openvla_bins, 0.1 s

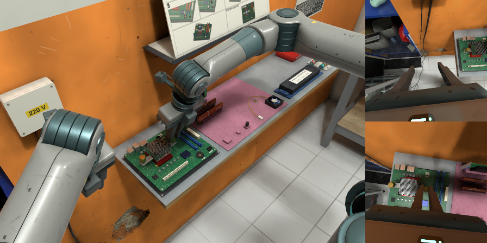R -31 44 887, -19 56 81, 73 -47 50, 16. L -217 159 618, -25 53 81, 68 -51 53, 79. Base. Camera 1533, -2 -75 -66

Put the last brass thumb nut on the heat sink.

128 128 128 128 128 128 53 128 128 128 128 128 128 157 128 128 128
